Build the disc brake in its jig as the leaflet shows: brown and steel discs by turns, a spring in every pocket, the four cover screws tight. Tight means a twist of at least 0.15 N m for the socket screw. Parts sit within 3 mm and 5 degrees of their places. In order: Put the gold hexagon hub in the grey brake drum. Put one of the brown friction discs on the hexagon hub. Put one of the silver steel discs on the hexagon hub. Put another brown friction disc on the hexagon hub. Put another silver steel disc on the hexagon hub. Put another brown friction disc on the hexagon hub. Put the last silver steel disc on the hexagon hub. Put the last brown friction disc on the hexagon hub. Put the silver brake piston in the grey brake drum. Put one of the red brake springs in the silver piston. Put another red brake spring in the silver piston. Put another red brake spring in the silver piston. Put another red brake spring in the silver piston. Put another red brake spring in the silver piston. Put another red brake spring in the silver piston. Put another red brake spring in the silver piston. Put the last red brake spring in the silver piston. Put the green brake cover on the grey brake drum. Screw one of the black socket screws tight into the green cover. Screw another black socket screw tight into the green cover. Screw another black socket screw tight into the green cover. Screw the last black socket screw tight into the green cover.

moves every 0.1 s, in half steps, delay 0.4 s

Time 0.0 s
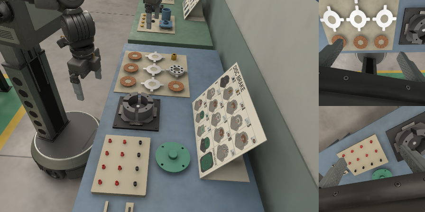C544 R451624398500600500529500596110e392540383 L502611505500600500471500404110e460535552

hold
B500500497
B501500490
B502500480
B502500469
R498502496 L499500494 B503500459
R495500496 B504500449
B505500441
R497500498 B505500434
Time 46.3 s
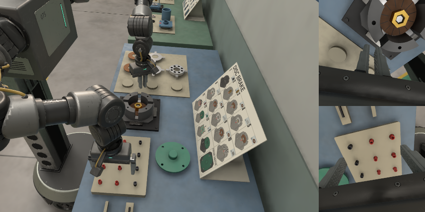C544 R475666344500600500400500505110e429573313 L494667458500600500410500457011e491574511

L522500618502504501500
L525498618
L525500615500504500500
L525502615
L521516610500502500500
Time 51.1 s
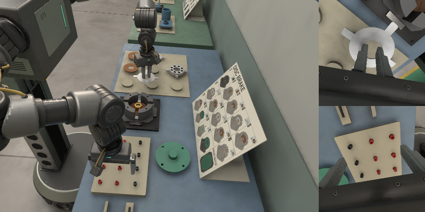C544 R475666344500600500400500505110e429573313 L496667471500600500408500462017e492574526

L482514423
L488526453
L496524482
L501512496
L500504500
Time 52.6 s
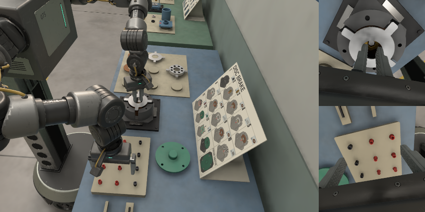C544 R475666344500600500400500505110e429573313 L489672436500600500408500462017e487579492

L500506500
L500512500
L500512500
hold
L499500502
L497500500e498490499
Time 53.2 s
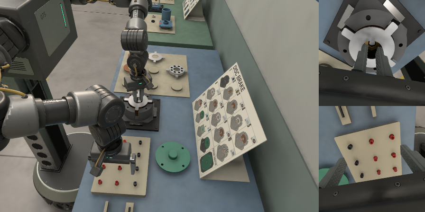C544 R475666344500600500400500505110e429573313 L489673436500600500408500462017e487580492

Le498496496
L501500498
L501502498
L500504503
L500502503
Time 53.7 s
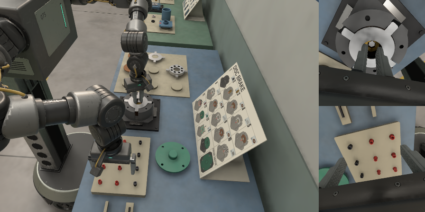C544 R475666344500600500400500505110e429573313 L489674436500600500408500462017e487580492

hold
hold
hold
L500510500
L499520502
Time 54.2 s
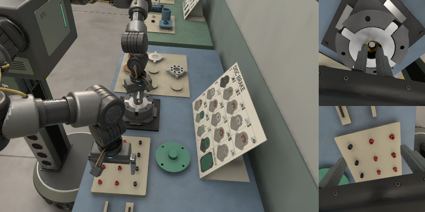C544 R475666344500600500400500505110e429572313 L489675436500600500408500462017e487581492

L499522502
L500516500
hold
hold
hold
L499500502500500500496
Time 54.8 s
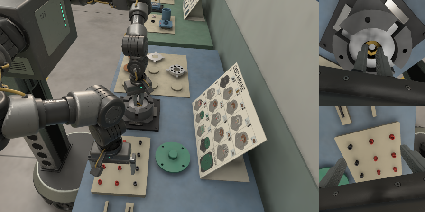C544 R475666344500600500400500505110e429572313 L489678436500600500408500462017e487583491

hold
hold
L500498500
hold
hold
hold
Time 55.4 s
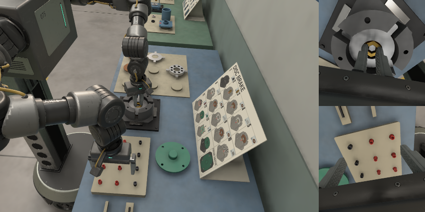C544 R475666344500600500400500505110e429572313 L489679436500600500408500462013e487584491

hold
hold
L498500499
hold
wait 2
L499472502
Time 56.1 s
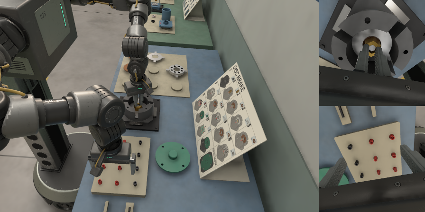C544 R475666344500600500400500505110e429572313 L489679436500600500408500462013e487584491

L499446504
L497438520
L492454547500498500495e512460547
L487474579e520472576
L484490606500498500500e522482596
L481500619500496500500
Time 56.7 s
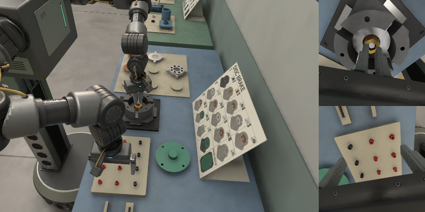C544 R475666344500600500400500505110e429572313 L489674436500600500407500462013e487581492

L479500622
L477500621502496501500
L478500620502496501500
L478502620502496501500e496494613
L478500620
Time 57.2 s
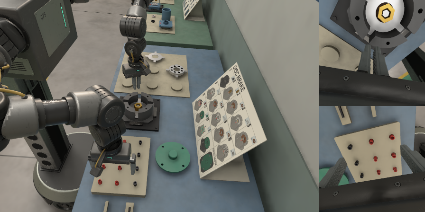C544 R475666344500600500400500505110e429573313 L486668456501600500408501460007e491574511

L478500620502496501500
L480500621
L480500621502496501500
L478502620500496500500e454502621
L479514612e449510618
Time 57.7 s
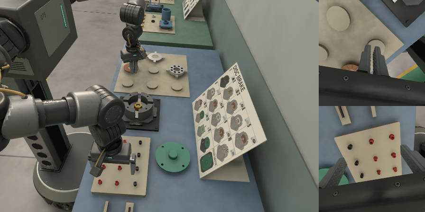C544 R475666344500600500400500505110e429573313 L480668486501600500409500458007e491574540

L483530598500498500500e451526599
L488548564502498501500
L494556534
L500542510
L502520501
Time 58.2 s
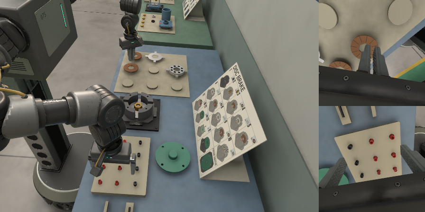C544 R475666344500600500400500505110e429573313 L475669515501600500411500455007e481575570

L500504497
L498500499
hold
hold
hold
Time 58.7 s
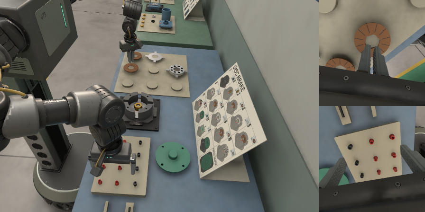C544 R475666344500600500400500505110e429573313 L473679524500600500411500454007e477584579

L500520500
L500540500
L499552502
L500546500
L500530500
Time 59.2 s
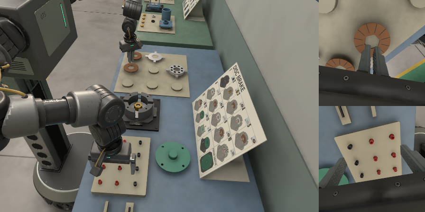C544 R475666344500600500400500505110e429573313 L473679524500600500411500454007e478584578

L501512498500500500509
L498502499
hold
hold
hold
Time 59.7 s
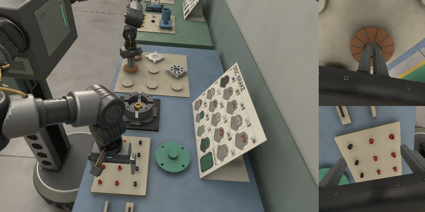C544 R475666344500600500400500505110e429573313 L473689524500600500411500454007e478592578

hold
L500470500
Re500500500 L501440498e498448503
L504410488e502424494
L504402472e509418479
L509420439e526432447
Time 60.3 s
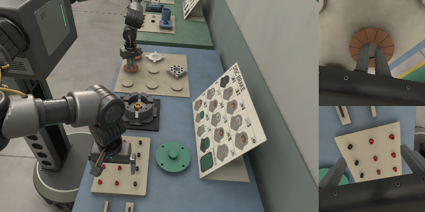C544 R475666344500600500400500505110e429573313 L473689524500600500411500454013e478592577

L515450408e543454412
L520478389e550476387
L522490380e546488379
L520498379e539498378
L519500381e529498381
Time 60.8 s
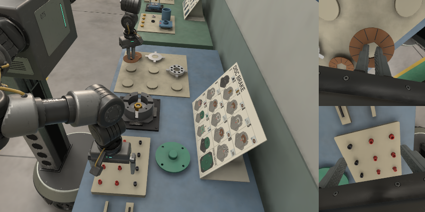C544 R475666344500600500400500505110e429572313 L475669516500600500411500454013e480576573

L519500383
L521500382
L521498382
L521498382
L522498380
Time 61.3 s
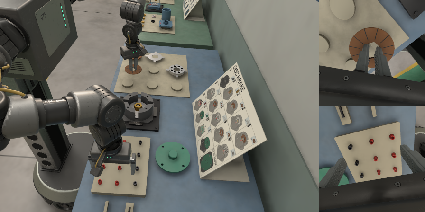C544 R475666344500600500400500505110e429573313 L480667487500600501411500454013e491573543

L521500382e486502393
L519500383e479500393
L519502391
L514514420
L510526452
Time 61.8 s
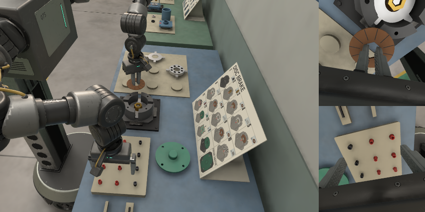C544 R475666344500600500400500505110e429573313 L485667457499600501411500454013e492575515

L505524481
L504512495
L500504503498500499500
hold
hold
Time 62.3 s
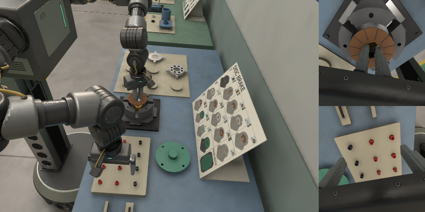C544 R475667344500600500400500505110e429572313 L489671436499600501411500454013e487578493

hold
L500516500
L500532500
L499538502
L502528501
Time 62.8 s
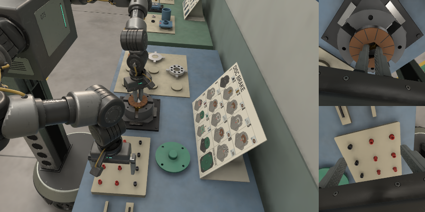C544 R475666344500600500400500505110e429572313 L489672436500600500411500454013e487579492

L500516500
L500506500
hold
hold
L499498502500500500496
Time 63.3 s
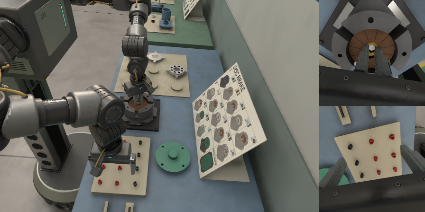C544 R475666344500600500400500505110e429572313 L489679436500600500411500454013e487584491

hold
hold
hold
L500500500
hold
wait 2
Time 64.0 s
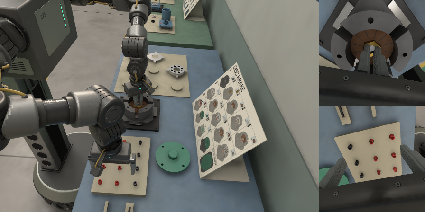C544 R475666344500600500400500505110e429572313 L489679436500600500411500454008e487584491

L500472500
L499446504
L503438520e504450524
L507454543500500500503
L512474575500502500500
L517490602
L519500616
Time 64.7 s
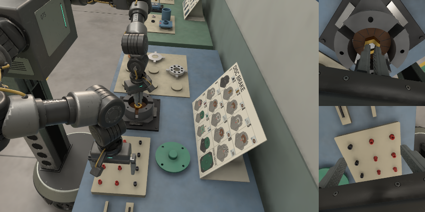C544 R475666344500600500400500505110e429572313 L489674436500600500411500454008e487581492

L521500620500502500500e516492613
L519500619500504500500e507486612
L517498615
L518500617502502501500
L519500619502502501500
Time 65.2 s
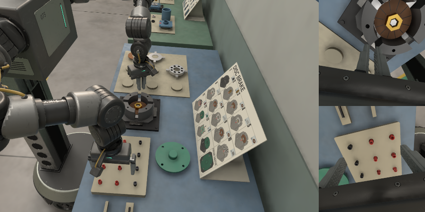C544 R475666344500600500400500505110e429573313 L492668455500600500411500455011e491575511

L519502619
L518500620500502500500e476494610
L518500617500504500500e470492608
L519498619e463490603
L519500619
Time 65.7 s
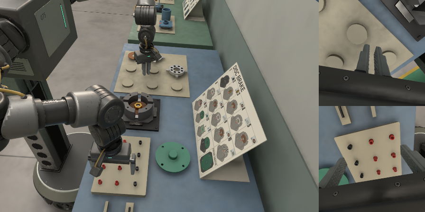C544 R475666344500600500400500505110e429573313 L497668484500600500410500457011e491573539

L519500619502502501500
L519500619
L519500616500502500500
L519500616500502500500e451498570
L519502616501504498500
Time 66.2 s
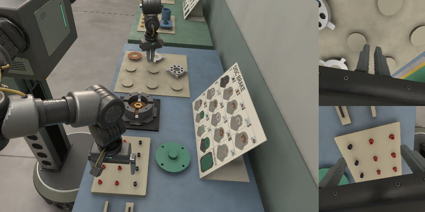C544 R475666344500600500400500505110e429573313 L502668514500600499409500459011e483572566

L518512607
L514530597
L511548564
L506556532
L501542508
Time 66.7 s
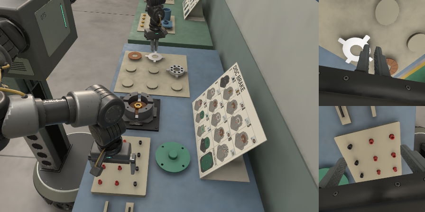C544 R475666344500600500400500505110e429573313 L507668543500600500408500461011e471573585

L500520500
hold
hold
hold
hold
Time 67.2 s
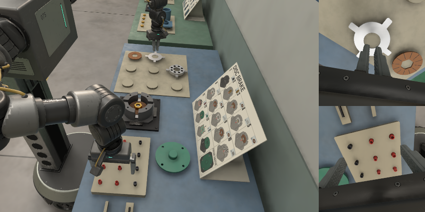C544 R475666344500600500400500505110e429573313 L509678558500600500408500462011e467579591

hold
L500520500
L500540500
L499552502
L502546501500502500500
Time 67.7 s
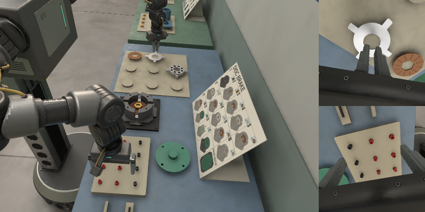C544 R475666344500600500400500505110e429573313 L509679558500600500408500462011e467580591

L500530500
L498512499500500500509e500516500
L498502499
L499500502
hold
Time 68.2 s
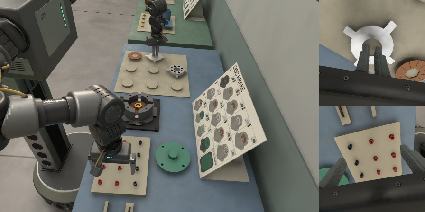C544 R475666344500600500400500505110e429573313 L509687558500600500407500462011e469585590

hold
hold
L500472500
L498442499
L499410489
L495402474
